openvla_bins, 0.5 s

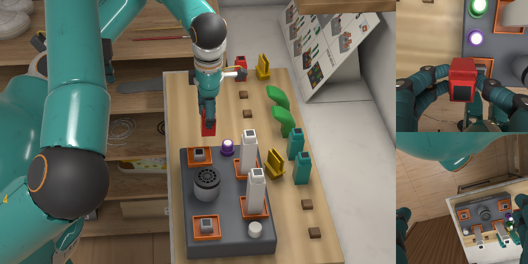R -180 -50 939, 0 71 71, 14 -70 70, 126, tips 0 -75 146, 12 74 147, -12 74 147. L 23 -36 1251, 1 70 72, 7 72 -70, 26, tips 0 22 145, 12 -21 146, -12 -21 146. Base. Camera 1030, 0 -71 -71

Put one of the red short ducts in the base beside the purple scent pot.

128 128 128 128 128 128 255 128 128 128 128 128 128 128 128 128 112 155 119 128 128 128 23 128 128 128 128 128 128 128 128 128 128 128 128
